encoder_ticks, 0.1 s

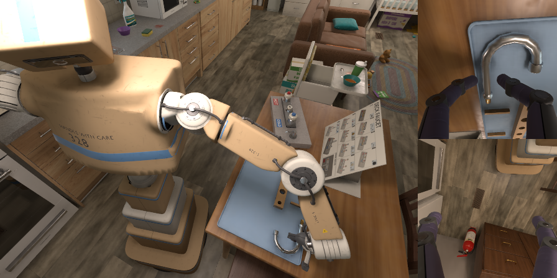R joints 150 49 -128 127 -78 35 69, 296 -337 1163, 0 0 -100, 0 100 0, 126, tips 0 -74 146, 0 74 147. L joints 58 73 -112 53 -53 16 151, 141 685 812, -25 5 -97, -27 -96 2, 27, tips 0 22 146, 0 -21 146. Torso joints 593. Base. Camera 401 395 1663, -64 -14 -76, -19 98 -2
3755,2609,589,3493,1165,2443,2830,126,0,-74,146,0,74,147,2705,2883,770,2650,1448,2227,3772,27,0,22,146,0,-21,146,593,0,0,2048

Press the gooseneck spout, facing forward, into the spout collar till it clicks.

3755,2609,589,3493,1165,2444,2830,126,0,-74,146,0,74,147,2680,2873,770,2632,1470,2240,3775,27,0,22,146,0,-22,147,593,0,0,2048
